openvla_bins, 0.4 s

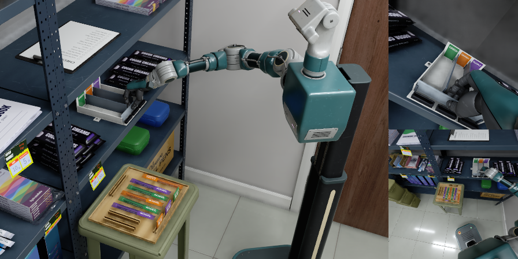R -257 -98 2030, -26 81 53, -91 -39 16, 0, tips 15 40 125, 24 55 125, 6 55 125, -10 42 59, -22 40 54. Base. Camera 1536, 5 -79 -61

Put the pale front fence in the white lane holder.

128 128 128 128 128 128 8 127 121 129 129 132 129 128 131 129 128 128 128 128 128 128 128 128 128
